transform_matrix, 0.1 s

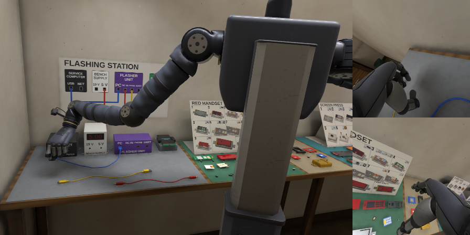R 492 -129 1116, 0 0 -100, 100 0 0, 96, tips 15 -12 123, 21 106 124, 4 106 125, -13 107 122, -28 104 102. L 53 749 862, 0 0 -100, 100 -10 0, 13, tips 18 -27 106, 17 -67 107, 6 -43 74, -10 -40 66, -21 -39 60. Base. Camera -783 142 1341, 95 15 -27, 18 -98 8
right matrix: 0.002 1.000 -0.003 0.492 1.000 -0.002 0.000 -0.129 0.000 -0.003 -1.000 1.116; gripper: 0.096; thumb: 0.015 -0.012 0.123; index: 0.021 0.106 0.124; middle: 0.004 0.106 0.125; ring: -0.013 0.107 0.122; little: -0.028 0.104 0.102
left matrix: 0.097 0.995 -0.002 0.053 0.995 -0.097 0.003 0.749 0.003 -0.002 -1.000 0.862; gripper: 0.013; thumb: 0.018 -0.027 0.106; index: 0.017 -0.067 0.107; middle: 0.006 -0.043 0.074; ring: -0.010 -0.040 0.066; little: -0.021 -0.039 0.060
base: 0.000 0.000 0.000

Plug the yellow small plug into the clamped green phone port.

right matrix: 0.002 1.000 -0.003 0.492 1.000 -0.002 0.001 -0.129 0.001 -0.003 -1.000 1.115
left matrix: -0.038 0.999 -0.001 0.042 0.999 0.038 -0.003 0.737 -0.003 -0.001 -1.000 0.862; little: -0.021 -0.039 0.059
